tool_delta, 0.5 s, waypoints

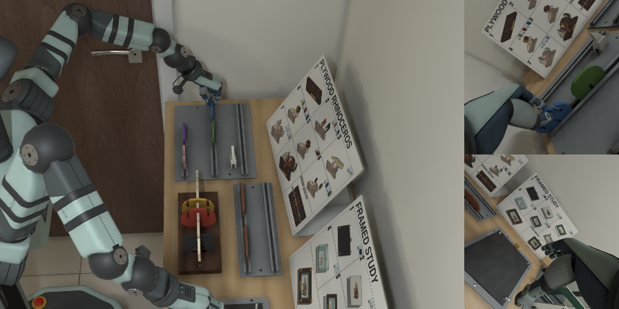R -63 1264 658, 0 100 0, 100 0 7, 81, tips 13 -10 103, 18 89 104, 3 90 105, -11 90 102. L -46 1449 1446, 1 100 0, -100 1 -6, 0, tips 13 -32 104, 14 -47 105, 5 -37 58, -8 -34 52. Base. Camera 1522, 1 76 65, 100 -1 0

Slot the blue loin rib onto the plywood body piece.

R500500500500500500500 L523503443501500512500t500497499i500504499m500500501r500500500 B500500500
